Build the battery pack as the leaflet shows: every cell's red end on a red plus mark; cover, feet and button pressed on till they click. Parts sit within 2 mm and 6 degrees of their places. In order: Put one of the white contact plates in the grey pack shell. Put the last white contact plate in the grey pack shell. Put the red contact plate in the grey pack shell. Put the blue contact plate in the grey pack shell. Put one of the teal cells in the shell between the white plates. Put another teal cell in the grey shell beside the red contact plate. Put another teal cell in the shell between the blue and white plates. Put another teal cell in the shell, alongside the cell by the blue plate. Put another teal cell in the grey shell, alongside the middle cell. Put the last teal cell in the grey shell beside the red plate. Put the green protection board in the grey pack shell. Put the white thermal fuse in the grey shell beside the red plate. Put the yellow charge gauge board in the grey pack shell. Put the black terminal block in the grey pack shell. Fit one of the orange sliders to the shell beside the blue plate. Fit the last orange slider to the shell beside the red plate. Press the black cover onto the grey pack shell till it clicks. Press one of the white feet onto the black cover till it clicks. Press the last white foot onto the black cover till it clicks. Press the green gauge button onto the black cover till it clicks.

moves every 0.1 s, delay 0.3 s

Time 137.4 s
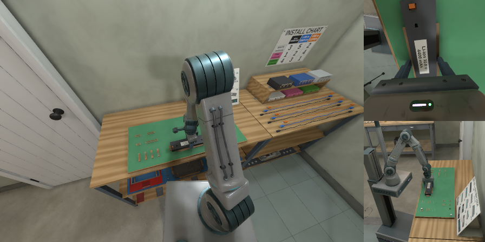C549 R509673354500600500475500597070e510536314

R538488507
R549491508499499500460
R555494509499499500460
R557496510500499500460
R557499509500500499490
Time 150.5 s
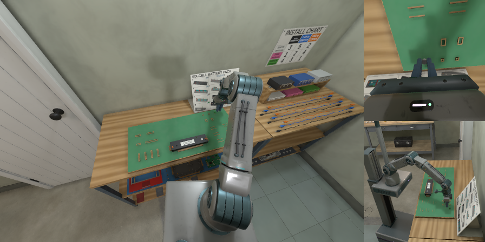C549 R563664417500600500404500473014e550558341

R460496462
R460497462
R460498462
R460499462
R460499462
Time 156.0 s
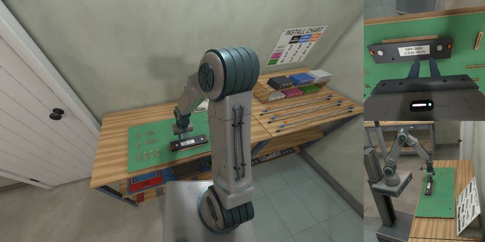C549 R500663359501600499404500473025e519532312

R539499542
R539500541
R539500541
R539501541
R539502542
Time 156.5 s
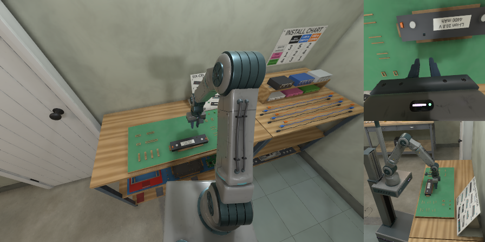C549 R521662381500600499404500473025e530537321

R539503542
R539504541
R539505541
R538506540
R537508539
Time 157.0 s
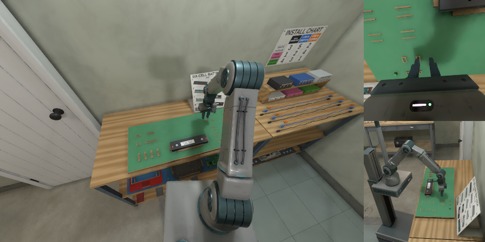C549 R541663402500600499404500473025e540547333

R532510534
R527511528
R517511519
R510511511
R504507505
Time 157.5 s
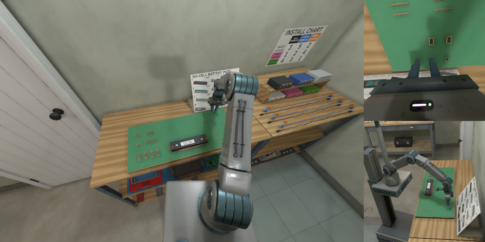C549 R560667422500600499404500473025e549564345

hold
R500500500
hold
hold
R500503500
R500506500
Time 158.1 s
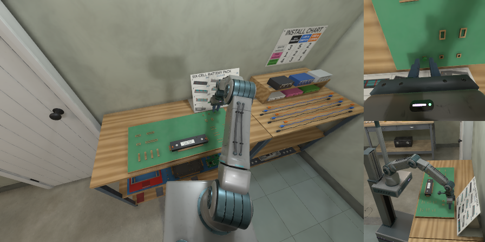C549 R564671426500600499404500473025e552572349

R500508500
R500506500
R500504500
R500503500
hold
hold
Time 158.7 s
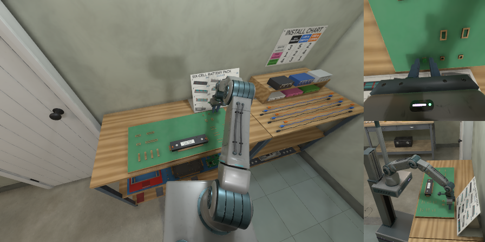C549 R564674426500600499404500473025e552573350

R500500499500500500476
hold
hold
hold
hold
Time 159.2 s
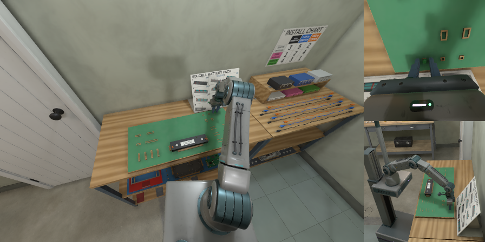C549 R564674426500600499404500473013e552573350

hold
R500495500
R499490499
R496485495
R492483489
R486484479
R481485470
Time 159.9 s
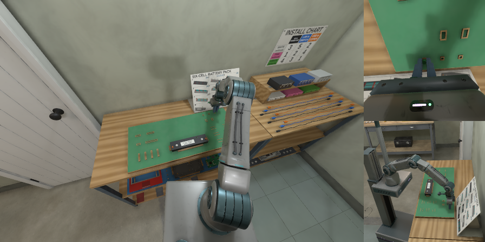C549 R564672426500600499404500473011e552572349

R476488462
R472490458
R470493456
R471495456
R471497456
